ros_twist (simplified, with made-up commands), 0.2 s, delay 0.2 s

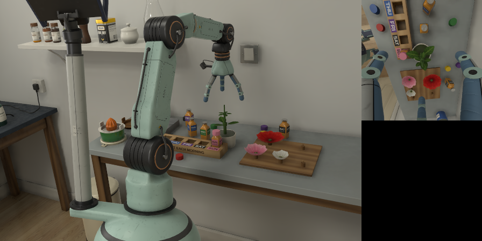R 449 -136 230, 2 2 -100, 70 -72 1, 142, tips 0 -82 147, 71 41 146, -71 41 146. Base. Camera -973 -440 702, 88 31 -37, 30 -95 -7

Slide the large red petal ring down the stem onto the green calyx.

twist: {linear: {x: -0.026, y: -0.068, z: -0.007}, angular: {x: 0.03, y: -0.26, z: -0.43}}
gripper: {position: 0.120}
thumb: {thumb_x: 0.000, thumb_y: 0.025, thumb_z: 0.001}
index: {index_x: -0.025, index_y: -0.017, index_z: 0.002}
middle: {middle_x: 0.028, middle_y: -0.017, middle_z: 0.002}
cmd_vel: {linear: {x: 0.000, y: 0.000}, angular: {z: 0.00}}
